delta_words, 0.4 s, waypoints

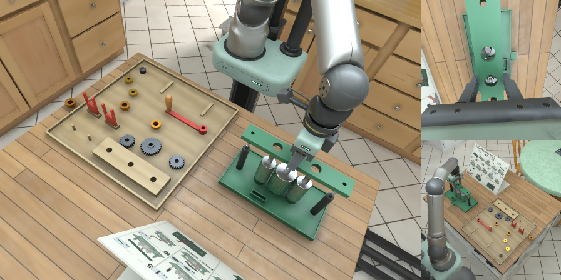R 260 532 350, 0 100 1, 54 -1 84, 46. Base. Camera 718, 8 81 58, 99 -10 0

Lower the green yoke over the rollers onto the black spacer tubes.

R down 21 away 1 tipaway 0 close 10 B500500500
